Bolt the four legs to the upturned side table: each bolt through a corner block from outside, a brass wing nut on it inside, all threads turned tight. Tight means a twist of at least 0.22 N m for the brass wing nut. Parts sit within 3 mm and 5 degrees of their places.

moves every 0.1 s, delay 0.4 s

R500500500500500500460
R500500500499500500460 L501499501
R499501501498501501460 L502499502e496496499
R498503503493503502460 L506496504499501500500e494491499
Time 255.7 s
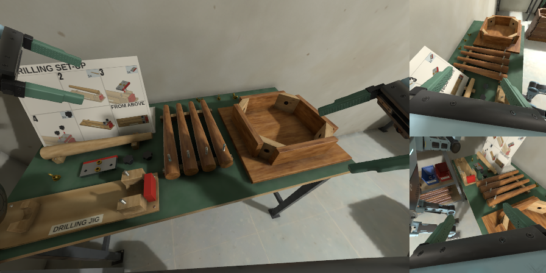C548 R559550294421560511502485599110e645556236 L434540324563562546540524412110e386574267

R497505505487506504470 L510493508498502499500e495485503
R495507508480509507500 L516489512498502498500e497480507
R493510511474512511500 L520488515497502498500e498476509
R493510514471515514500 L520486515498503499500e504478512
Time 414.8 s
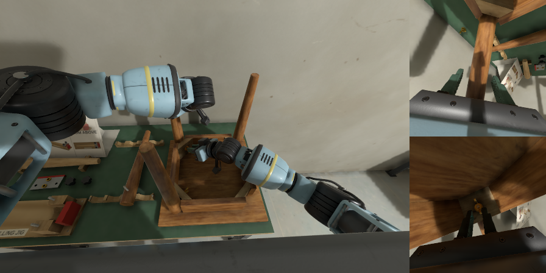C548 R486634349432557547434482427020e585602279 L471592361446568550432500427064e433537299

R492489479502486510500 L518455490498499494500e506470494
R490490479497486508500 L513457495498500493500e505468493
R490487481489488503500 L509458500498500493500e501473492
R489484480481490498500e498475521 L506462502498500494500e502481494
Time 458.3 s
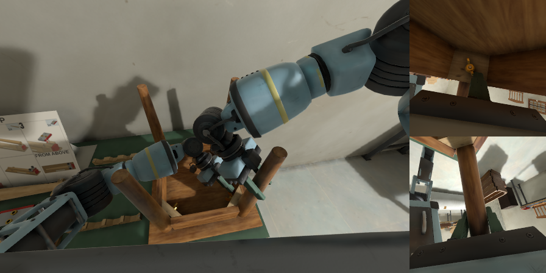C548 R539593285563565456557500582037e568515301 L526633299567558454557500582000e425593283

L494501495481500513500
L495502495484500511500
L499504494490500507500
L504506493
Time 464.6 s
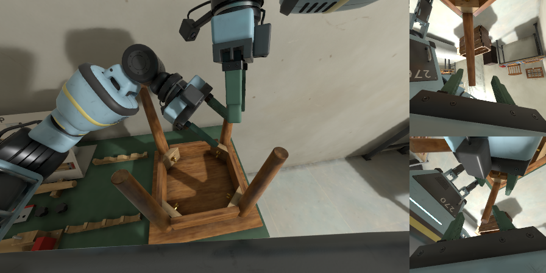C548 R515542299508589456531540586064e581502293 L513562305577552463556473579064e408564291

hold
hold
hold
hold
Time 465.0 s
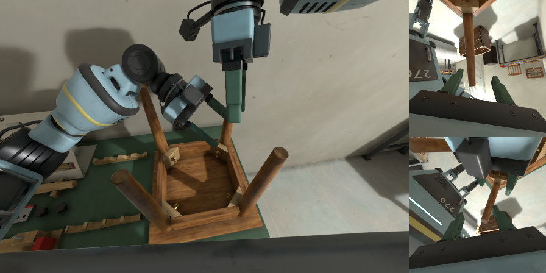C548 R515542299508589456531540586064e581502293 L513562305577552463556473579064e408564291

done
